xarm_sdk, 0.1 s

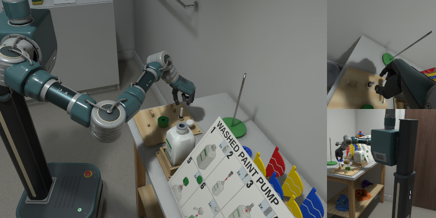R 611 6 91, -1 0 -100, 100 7 -1, 16, tips 15 25 124, 15 68 126, 6 43 74, -10 40 66, -21 40 59. Base. Camera 499 -914 816, 3 77 -64, 100 -1 4
arm.set_servo_cartesian([610.7, 6.4, 90.7, -179.3, 0.0, 94.2])
arm.set_gripper_position(138)
arm.move_thumb(14.9, 25.2, 124.4)
arm.move_index(14.9, 68.4, 125.9)
arm.move_middle(6.2, 43.1, 73.9)
arm.move_ring(-10.2, 40.3, 66.2)
arm.move_little(-21.3, 39.6, 59.4)
base.move(0.0, 0.0, 0.0)

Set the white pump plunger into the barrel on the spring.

arm.set_servo_cartesian([610.1, 7.0, 84.2, -179.8, 0.1, 94.2])
arm.set_gripper_position(137)
arm.move_thumb(15.3, 24.7, 124.4)
arm.move_index(14.8, 68.1, 125.8)
arm.move_middle(6.3, 43.6, 73.4)
arm.move_little(-21.0, 39.6, 59.5)
base.move(-0.1, 0.0, 0.0)
